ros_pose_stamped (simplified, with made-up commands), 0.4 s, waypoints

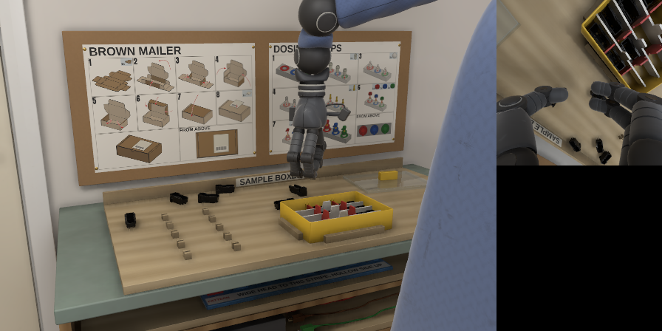R 728 -123 84, -1 1 -100, -65 76 2, 34, tips 0 -29 159, 15 28 160, -15 28 160. Base. Camera -125 426 364, 88 -41 -25, -42 -91 -1
pose: {position: {x: 0.7282, y: -0.1228, z: 0.0842}, orientation: {x: 0.344, y: -0.939, z: -0.007, w: 0.004}}
gripper: {position: 0.0344}
thumb: {thumb_x: 0.0000, thumb_y: -0.0293, thumb_z: 0.1589}
index: {index_x: 0.0152, index_y: 0.0277, index_z: 0.1601}
middle: {middle_x: -0.0152, middle_y: 0.0276, middle_z: 0.1602}
base: {forward: 0.0000, left: 0.0000, turn_left: 0.000}

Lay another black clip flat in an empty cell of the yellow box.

pose: {position: {x: 0.7945, y: -0.1359, z: 0.0728}, orientation: {x: 0.100, y: -0.995, z: -0.006, w: 0.004}}
gripper: {position: 0.0346}
thumb: {thumb_x: 0.0000, thumb_y: -0.0292, thumb_z: 0.1589}
index: {index_x: 0.0152, index_y: 0.0280, index_z: 0.1600}
middle: {middle_x: -0.0152, middle_y: 0.0279, middle_z: 0.1601}
base: {forward: -0.0001, left: 0.0002, turn_left: 0.000}
